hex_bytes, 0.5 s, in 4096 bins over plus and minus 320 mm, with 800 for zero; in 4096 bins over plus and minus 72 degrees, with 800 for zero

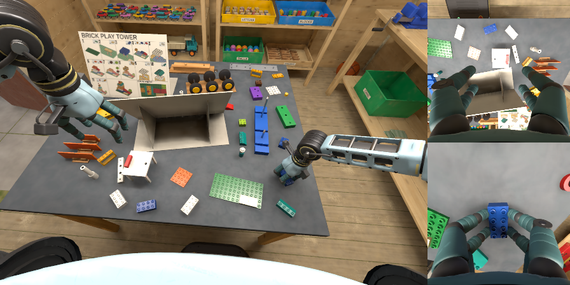R 282 646 276, 0 100 0, 95 0 31, 25, tips 19 -21 130, 19 20 130, -19 20 131, -19 -21 131. L -264 333 258, -3 100 4, -100 -4 9, 75, tips 19 46 131, 19 -46 131, -19 -46 131, -19 45 131. Base. Head 4 56. Camera 1466, 0 83 56, 100 0 0

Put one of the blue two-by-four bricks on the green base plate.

7F780279C7F97FC815E8B8008008008007FC80180080080080080080080080080080080080052E800800800800800800800800800800800800800800800800800
